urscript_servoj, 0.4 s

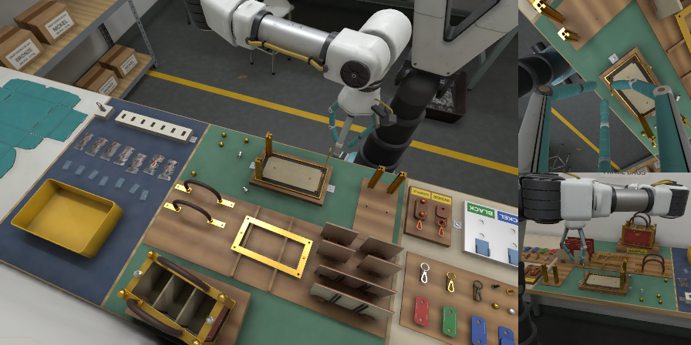R joints 82 50 -86 134 -96 93 -36, 302 -126 154, 0 -1 -100, 50 -87 1, 29, tips 0 -21 199, 19 10 199, -18 11 199. Torso joints 394. Base. Camera 773 -84 740, -44 -28 -86, -49 87 -4
servoj([1.4325, 0.8725, -1.5002, 2.3406, -1.6828, 1.6166, -0.6292])
rq_move(212)
set_thumb([0.000, -0.021, 0.199])
set_index([0.019, 0.010, 0.199])
set_middle([-0.018, 0.011, 0.199])
set_torso([0.394])
set_base([0.000, 0.000, 0.0000])

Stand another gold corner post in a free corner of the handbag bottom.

servoj([1.3839, 0.5191, -1.5402, 2.2450, -1.7572, 1.6284, -0.5032])
set_thumb([0.000, -0.020, 0.199])
set_index([0.018, 0.010, 0.199])
set_base([0.000, 0.000, 0.0002])
